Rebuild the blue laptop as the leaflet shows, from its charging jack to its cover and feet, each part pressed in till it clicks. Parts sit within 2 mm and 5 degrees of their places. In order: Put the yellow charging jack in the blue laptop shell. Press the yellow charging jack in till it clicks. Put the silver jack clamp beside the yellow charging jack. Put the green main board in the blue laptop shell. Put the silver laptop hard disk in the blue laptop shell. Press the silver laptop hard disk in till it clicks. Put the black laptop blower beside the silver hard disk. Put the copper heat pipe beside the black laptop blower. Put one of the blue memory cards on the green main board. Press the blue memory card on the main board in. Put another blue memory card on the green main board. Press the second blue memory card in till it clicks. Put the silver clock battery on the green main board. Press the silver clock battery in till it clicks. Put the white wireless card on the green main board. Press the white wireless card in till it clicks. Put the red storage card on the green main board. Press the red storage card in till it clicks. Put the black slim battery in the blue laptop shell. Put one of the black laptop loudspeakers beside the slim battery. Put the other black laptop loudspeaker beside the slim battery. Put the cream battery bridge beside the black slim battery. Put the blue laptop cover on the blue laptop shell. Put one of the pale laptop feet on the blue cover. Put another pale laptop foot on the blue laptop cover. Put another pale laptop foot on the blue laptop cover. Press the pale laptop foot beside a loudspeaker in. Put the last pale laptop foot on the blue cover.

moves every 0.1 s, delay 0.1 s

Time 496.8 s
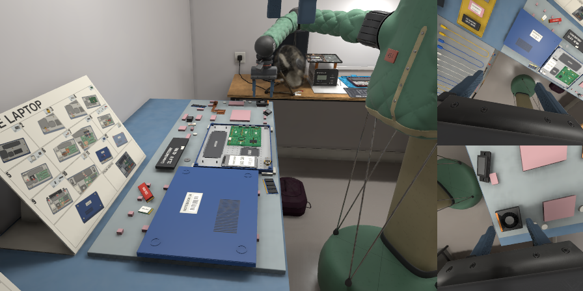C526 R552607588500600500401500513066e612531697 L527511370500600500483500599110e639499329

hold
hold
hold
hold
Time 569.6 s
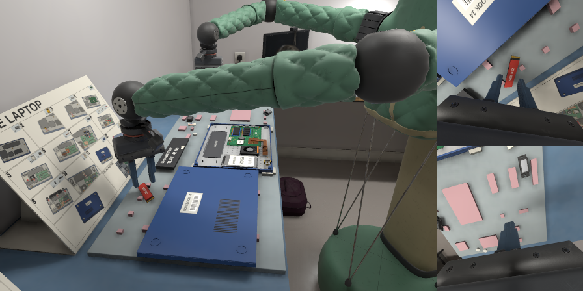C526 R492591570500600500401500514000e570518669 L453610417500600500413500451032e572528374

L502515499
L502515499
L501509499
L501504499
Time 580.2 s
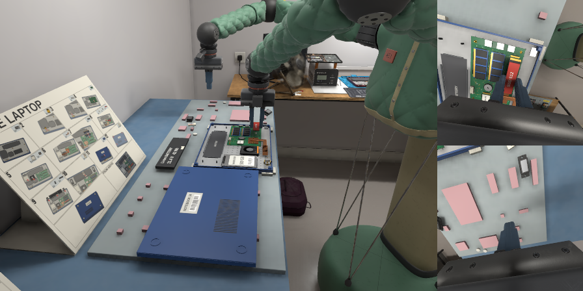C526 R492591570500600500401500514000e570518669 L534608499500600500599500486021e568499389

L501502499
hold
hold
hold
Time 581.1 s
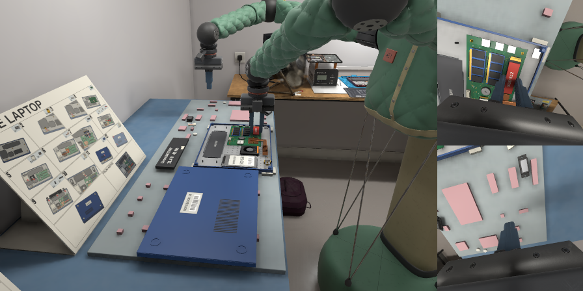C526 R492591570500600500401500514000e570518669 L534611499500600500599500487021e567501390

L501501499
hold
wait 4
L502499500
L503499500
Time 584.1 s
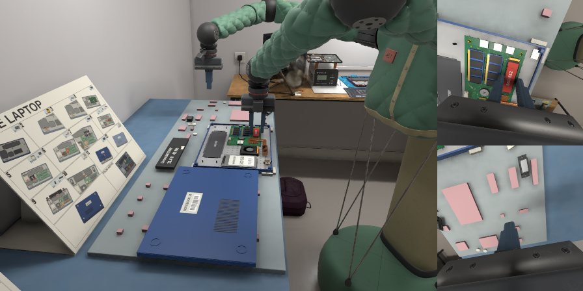C526 R492591570500600500401500514000e570518669 L535611499500600500599500487026e567500390

hold
L501499500
hold
hold
L501499500500500500474
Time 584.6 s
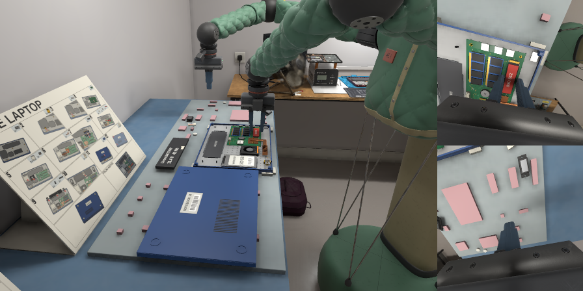C526 R492591570500600500401500514000e570518669 L535611501500600500599500487026e566500391

hold
hold
L501498499
hold
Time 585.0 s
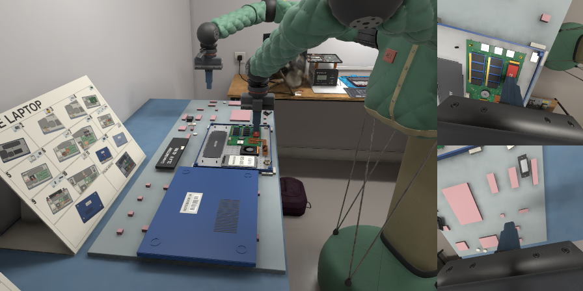C526 R492591570500600500401500514000e570518669 L535611501500600500599500487000e566500391

hold
L502500499
L502502499
L501502499
L501501500
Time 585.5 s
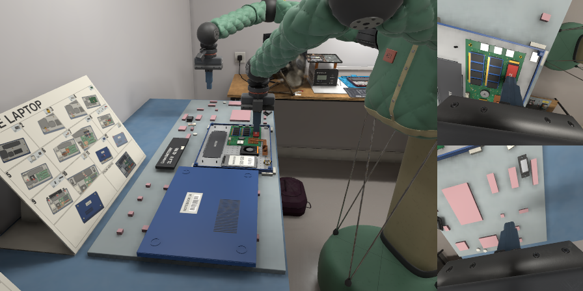C526 R492591570500600500401500514000e570518669 L535611501500600500599500487000e566501391

L501501500
hold
hold
L501503499
L501505499
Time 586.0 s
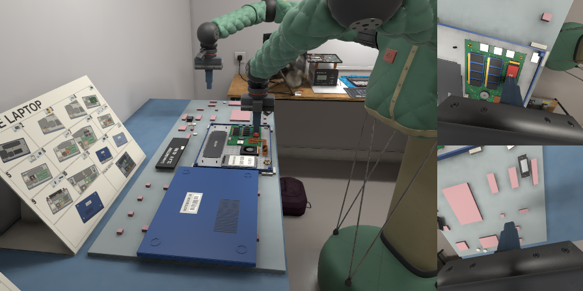C526 R492591570500600500401500514000e570518669 L535612501500600500599500487000e566501392

L501506499
L502507499
L502505499
L502502499
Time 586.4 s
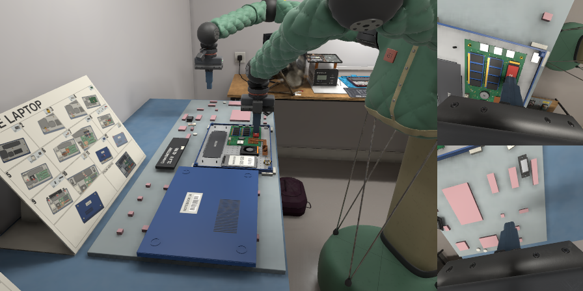C526 R492591570500600500401500514000e570518669 L535612501500600500599500487000e566501392

L502500499
L502499499
hold
hold
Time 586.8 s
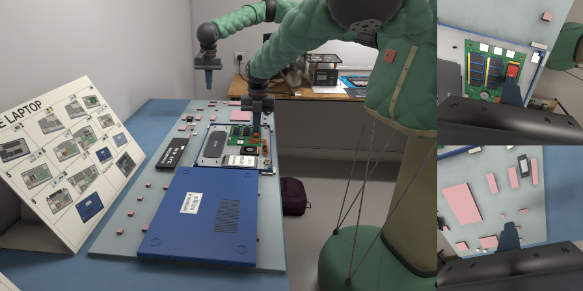C526 R492591570500600500401500514000e570518669 L535612501500600500599500487000e566501391

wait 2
L500488499500501500540
L498478498500501500540
L491476494500500500540
L481480489500499500540e503496496
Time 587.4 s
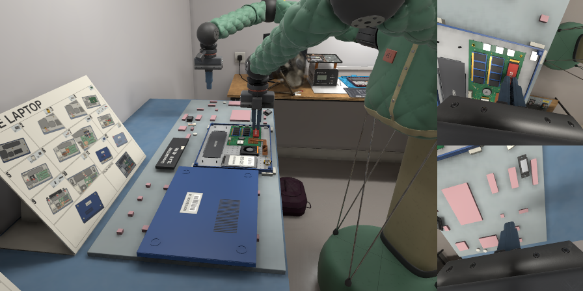C526 R492591570500600500401500514000e570518669 L534608501500600500599500486015e567499390

L469487484500500500530e501503496
L458493479e499510496
L453497476e498513496
L452497476e497513498
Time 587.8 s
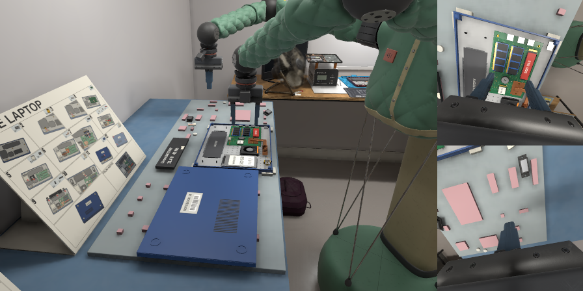C526 R492591570500600500401500514000e570518669 L524602495500600500599500486066e569498387

L453497476e495514502
R502498500 L454496476e494514504
L453496476e492515507
L453497477e491517508
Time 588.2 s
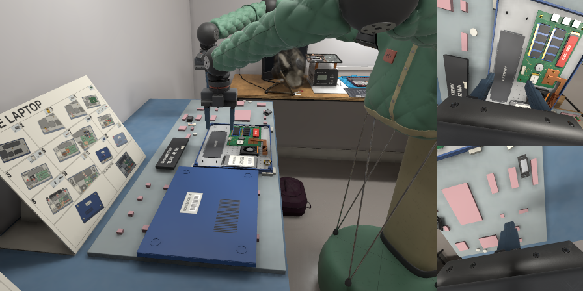C526 R492591570500600500401500514000e570518669 L500601483501600500599499486066e569502386

L452497476e489518512
L453497476e489516514
L457498478
L464500481
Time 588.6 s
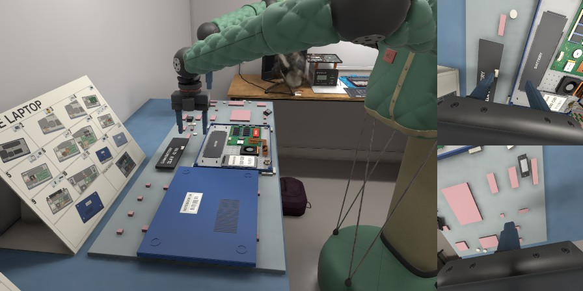C526 R492591570500600500401500514000e570518669 L478600472501600500599499486066e566507388

L474506486
L485512492
L494513496
L498509498
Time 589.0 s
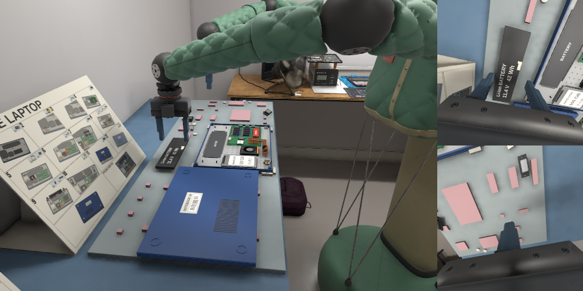C526 R492591570500600500401500514000e570518669 L466604466501600500599499486066e564512391

L501505499
hold
L502500499
hold
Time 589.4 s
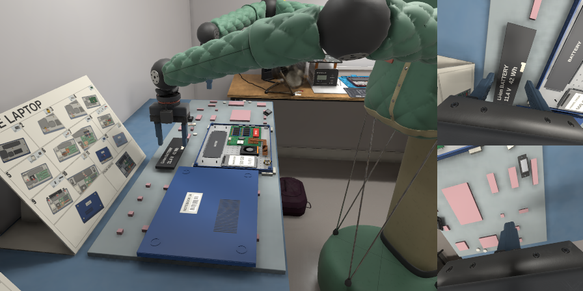C526 R492591570500600500401500514000e570518669 L466607466500600500599500486066e563514392

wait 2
L501507500
L500514500
L500514500
L501508500
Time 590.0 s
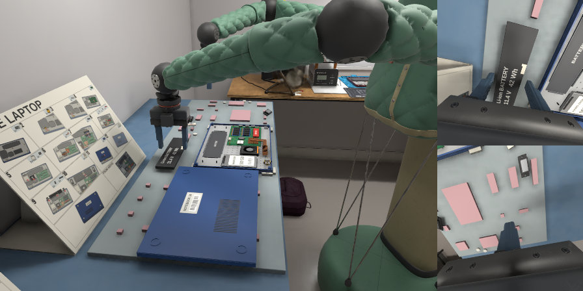C526 R492591570500600500401500514000e570518669 L466610466500600500599500486066e562516392

L502504500
L502500499
hold
hold
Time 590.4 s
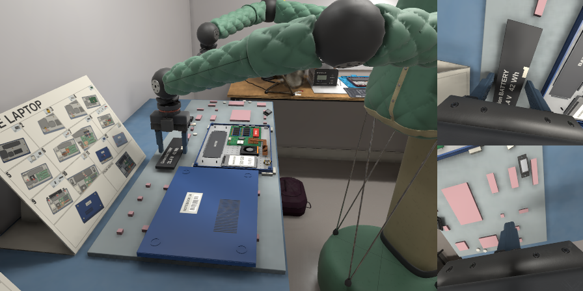C526 R492591570500600500401500514000e570518669 L465613466500600500599500486066e562517393

L501498499500500500460
L501499499500500500460
L501499500501500500460
L501498500501500500460
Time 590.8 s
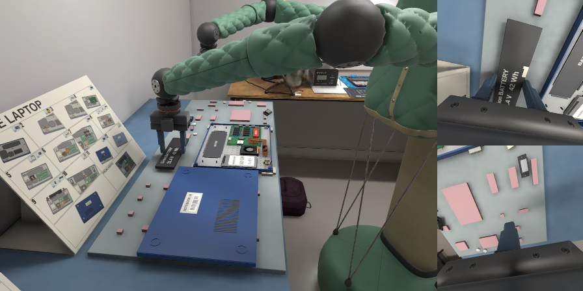C526 R492591570500600500401500514000e570518669 L465613466500600500599500486056e562517393

L502497499500500500490
L502489499500500500490
L503479500500500500490
L509475503
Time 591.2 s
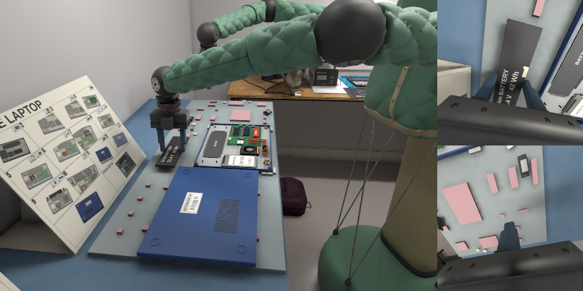C526 R492591570500600500401500514000e570518669 L466611466500600500599500486056e562516392

L518477507
L530484512
L539492516e504492496
L544497518e503494497
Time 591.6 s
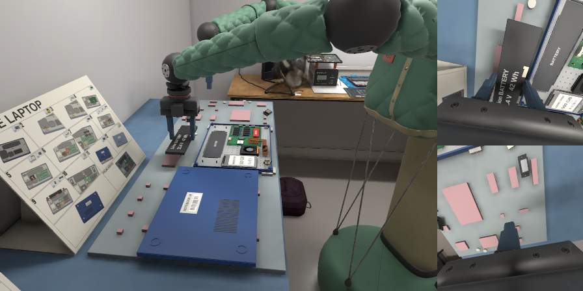C526 R492591570500600500401500514000e570518669 L475603471500600500599500486056e565510389

L546499520e502496498
L541499518e501497500
L535501514e499499502
L525506510
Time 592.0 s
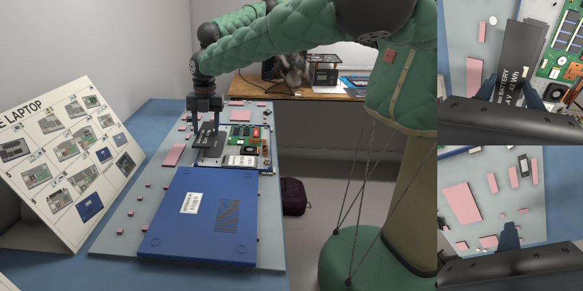C526 R492591570500600500401500514000e570518669 L493604479500600499599500486056e568505386

L516510506
L508510502
L503507500
L501503499
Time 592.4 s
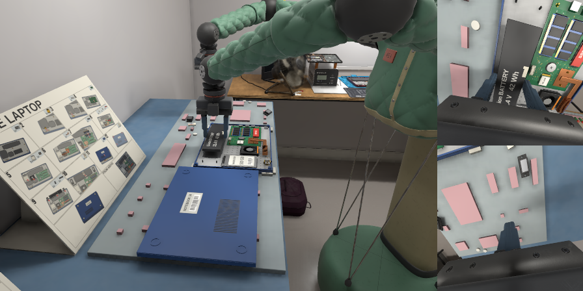C526 R492591570500600500401500514000e570518669 L499608482500600500599500486056e568505386

L502501499
hold
hold
hold
L500502500501500500500
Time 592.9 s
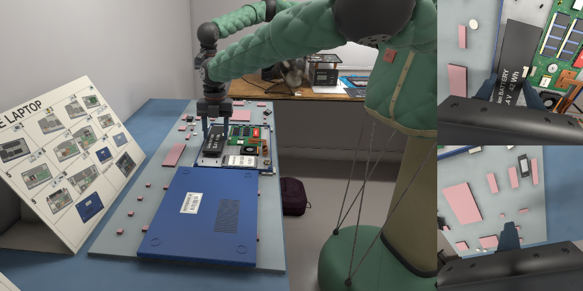C526 R492591570500600500401500514000e570518669 L499609482500600500599500486056e568506386

L500506500
L501507499
L501505499
hold
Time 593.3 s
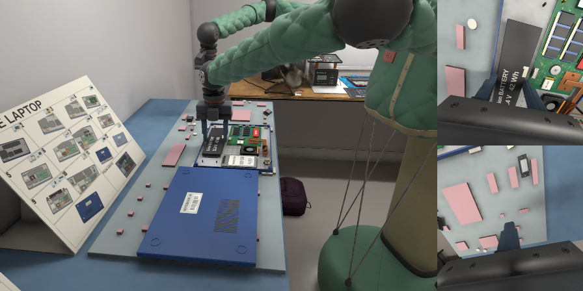C526 R492591570500600500401500514000e570518669 L499612482501600500599499486056e567508386

L501500499
hold
hold
L501503499
L501505499
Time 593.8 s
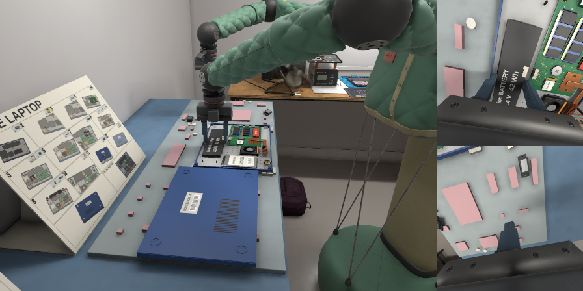C526 R492591570500600500401500514000e570518669 L499612482500600500599500486056e567508386

L501508499
L501510499
L501511499
hold
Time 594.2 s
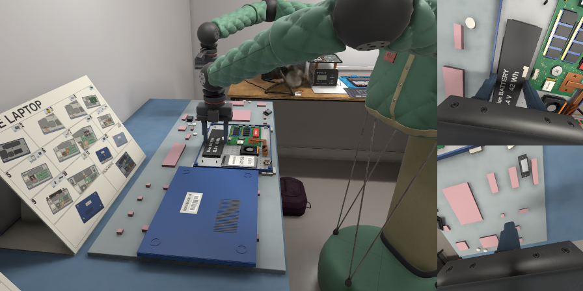C526 R492591570500600500401500514000e570518669 L499613482500600500599500486056e567509386

L501507499
L501504499
L501500499
L501497499
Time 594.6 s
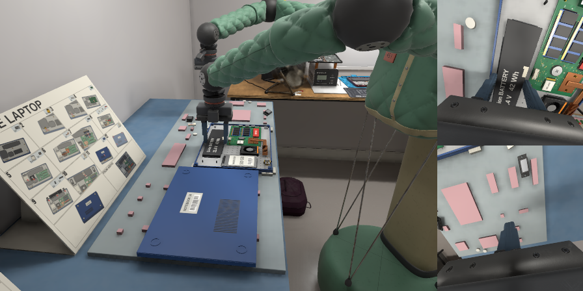C526 R492592570500600500401500514000e570518669 L499613482500600500599500486056e567509386

hold
hold
L501497499501500500510
L501497499501500500505
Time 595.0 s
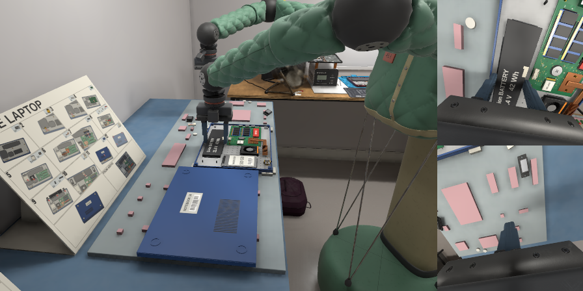C526 R492591570500600500401500514000e570518669 L499613482500600500599500486056e567509386

hold
hold
hold
L501499500
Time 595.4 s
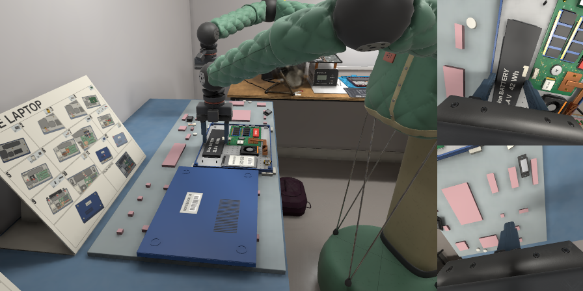C526 R492591570500600500401500514000e570518669 L499612482501600501599500486061e567509386

R502498505 L502492500
R504498515 L502482500
R506498529 L503472501500501501500
R508498542e522506519 L506465505
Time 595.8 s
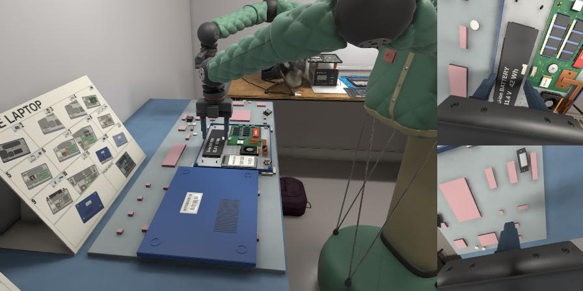C526 R493591575500600500401500514000e572518671 L499608482500600501599500486061e568507385

R509498550e526507521 L512469513499501502500
R508498551e527507520 L520481523499503504500
R508499550 L526491531499504505500e493490519
R508499549 L531496536499505506500e491490524
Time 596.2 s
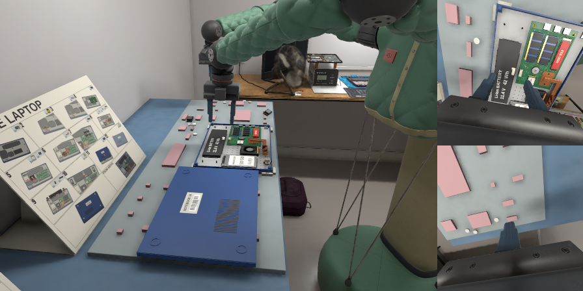C526 R496591597500600500401500514000e586521682 L505597490496600500598504483061e569499387

R507498546 L534498539499505506500e489491528
R507499539 L535500540499505506500e489492529
R505498527 L534498539499505507500
R503498517 L534499540499505507500
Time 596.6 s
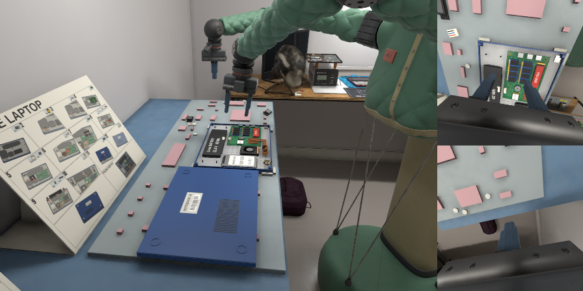C526 R498591616500600500401500514000e599525690 L519597508486599498596513475061e566493397

R502498508 L534498540499505506500
L535498540499505506500e489493542
L535498540499505506500e490492546
L535498540498505507500
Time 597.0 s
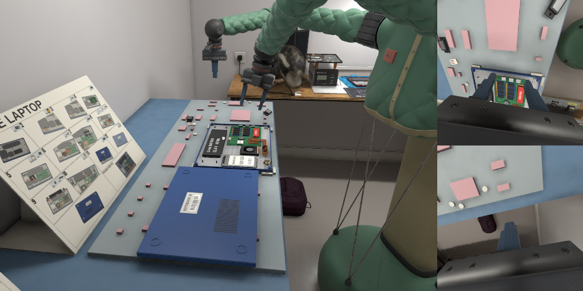C526 R498592619500600500401500514000e602526692 L533597526476597498592522468061e562487412

L530498535498504506500e489504540
L521499524499503503500e487524519
L514500515500502502500e482553500
L512499511500502502500e481568494
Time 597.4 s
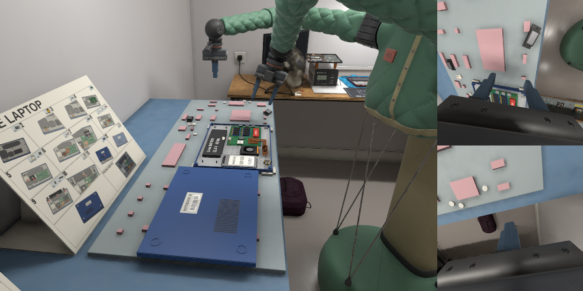C526 R498592620500600500401500514000e602526692 L544596540469595497588527462061e558488427

L511499511500501502500e484563499
L512499513499501503500e488550509
L516503518499502504500e489556516
L521510523499503504500e489570519
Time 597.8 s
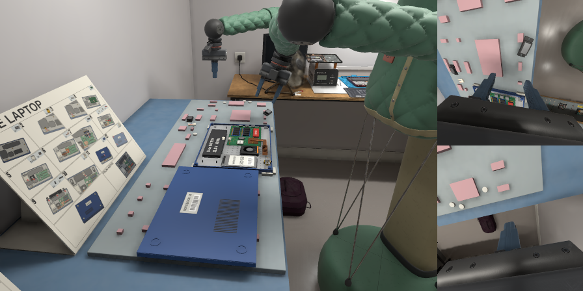C526 R498591619500600500401500514000e602526692 L548596546466594496587530460061e552512426

Re494500497 L517517517499502503500e492562518
L509521509499501502500e498545513
L504519503e499535505
Re495500498 L502511501e500526502
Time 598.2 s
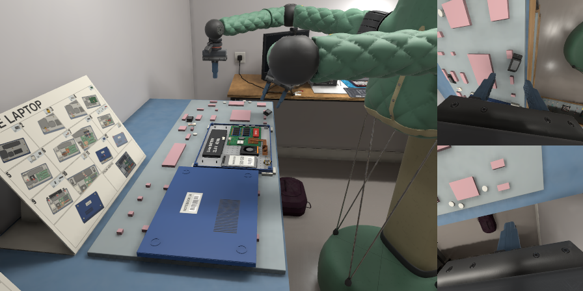C526 R498592619500600500401500514000e602526692 L554604553462593496584532457061e549536433

R502498500 L503507499e501520502
L502502499
hold
hold
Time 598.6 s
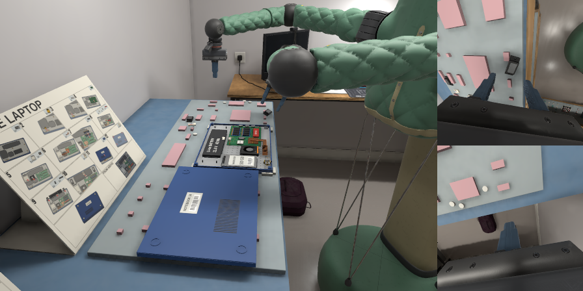C526 R498591619500600500401500514000e602526692 L554607553462592496584533457061e549543433

hold
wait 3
L501499500
hold
hold
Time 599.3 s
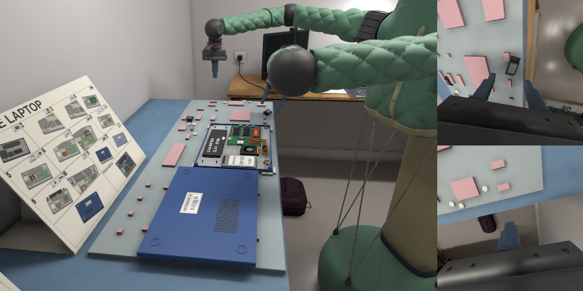C526 R498591619500600500401500514000e602526692 L554608553462593496584533457061e549543433

hold
L502500501503503499472
L502503504506506499500
L502505505509507499500
L503505506510508498500
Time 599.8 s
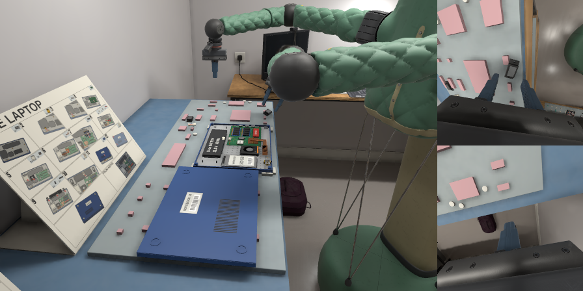C526 R498591619500600500401500514000e602526692 L554609555463593504582534454037e549545431

L502505506509508498500
L501506505507506499500
L499507504
L499507502501501500500
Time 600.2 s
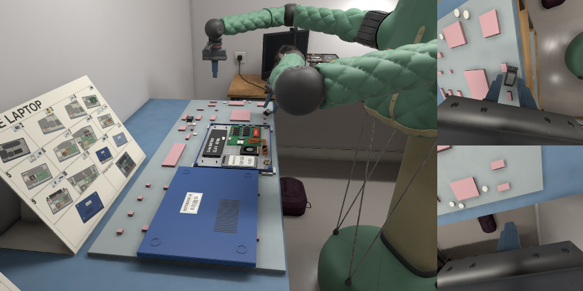C526 R498591619500600500401500514000e602526692 L555612557466592518578538451033e551552424

L499504501
hold
hold
hold
L501499499500500500468
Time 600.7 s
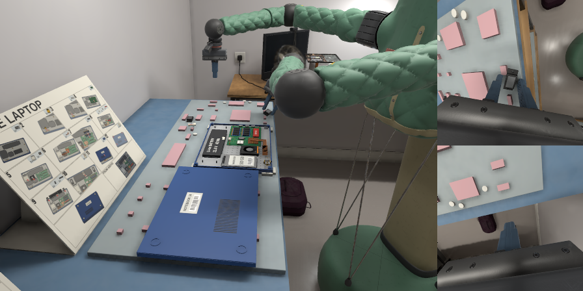C526 R498591619500600500401500514000e602526692 L554614558466592518578538450033e551554424

hold
hold
hold
hold
hold
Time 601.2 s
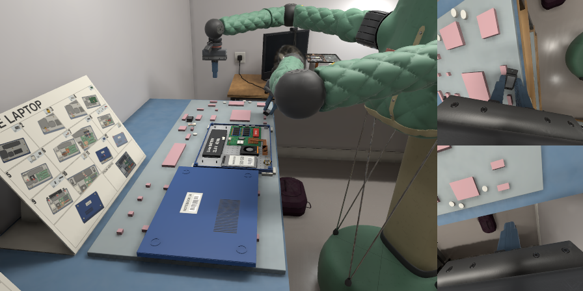C526 R498591619500600500401500514000e602526692 L554614558467592518578538450021e551554424

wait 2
L501488499e499495501
L500477499e498487500
L497470496499503500500e498480496
L492470491497506499500
L482479483494511498500
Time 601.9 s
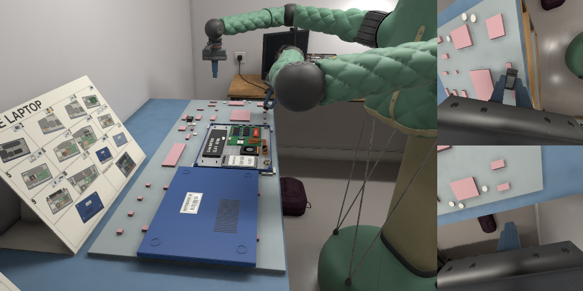C526 R498591619500600500401500514000e602526692 L553606557467592518577538449021e551548423

L473489477492516498500
L467496472491521497500
L462499468490524496500
L462500467490524496500e505486482
